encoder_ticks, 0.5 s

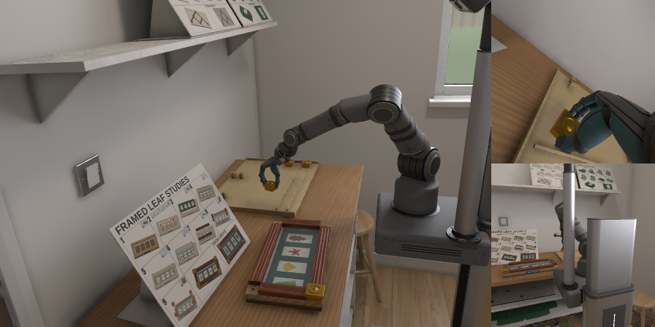R joints -57 33 -64 108 35 23 -1, 546 4 111, 0 0 -100, 93 -36 0, 39, tips 12 12 105, 17 63 105, 3 64 105. Torso joints 558. Base. Camera 169 1269 702, 32 -88 -36, -95 -32 -7
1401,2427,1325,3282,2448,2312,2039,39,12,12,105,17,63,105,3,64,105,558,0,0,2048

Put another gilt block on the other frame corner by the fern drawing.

1149,2502,1243,3259,2424,2375,2197,24,13,34,101,17,49,102,3,56,103,558,0,0,2048
